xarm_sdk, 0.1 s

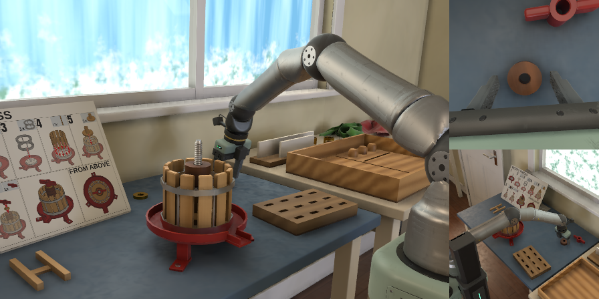R -168 -707 32, 0 -25 -97, -100 0 0, 78. Base. Camera 787 207 434, -70 -67 -23, -70 71 3
arm.set_servo_cartesian([-167.9, -706.7, 32.3, -179.9, -14.7, -90.0])
arm.set_gripper_position(602)
base.move(0.0, 0.0, 0.0)

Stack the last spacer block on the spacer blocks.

arm.set_servo_cartesian([-168.7, -707.7, 20.3, -180.1, -14.8, -90.1])
base.move(0.1, 0.0, 0.0)
